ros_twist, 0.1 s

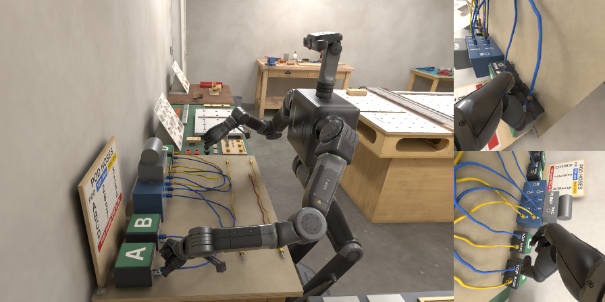R 430 -258 161, 59 -35 -72, 51 86 0, 13, tips 17 28 106, 17 67 107, 7 44 74, -10 40 66, -22 39 59. L 588 413 37, 68 16 -71, 4 97 26, 3, tips 17 -33 106, 18 -59 108, 6 -45 63, -10 -43 56, -22 -42 51. Base. Camera 483 1093 784, -10 -90 -43, -99 9 5

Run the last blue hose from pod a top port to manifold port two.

right_twist: {linear: {x: 0.000, y: 0.000, z: 0.000}, angular: {x: 0.00, y: 0.00, z: 0.00}}
right_gripper: {position: 0.013}
right_thumb: {thumb_x: 0.000, thumb_y: 0.000, thumb_z: 0.000}
right_index: {index_x: 0.000, index_y: 0.000, index_z: 0.000}
right_middle: {middle_x: 0.000, middle_y: 0.000, middle_z: 0.000}
right_ring: {ring_x: 0.000, ring_y: 0.000, ring_z: 0.000}
right_little: {little_x: 0.000, little_y: 0.000, little_z: 0.000}
left_twist: {linear: {x: -0.004, y: 0.001, z: -0.001}, angular: {x: -0.02, y: 0.00, z: -0.07}}
left_gripper: {position: 0.000}
left_thumb: {thumb_x: -0.011, thumb_y: 0.020, thumb_z: 0.000}
left_index: {index_x: 0.000, index_y: 0.000, index_z: 0.000}
left_middle: {middle_x: 0.000, middle_y: 0.000, middle_z: 0.000}
left_ring: {ring_x: 0.000, ring_y: 0.000, ring_z: 0.000}
left_little: {little_x: 0.000, little_y: 0.000, little_z: 0.000}
cmd_vel: {linear: {x: 0.000, y: 0.000}, angular: {z: 0.00}}
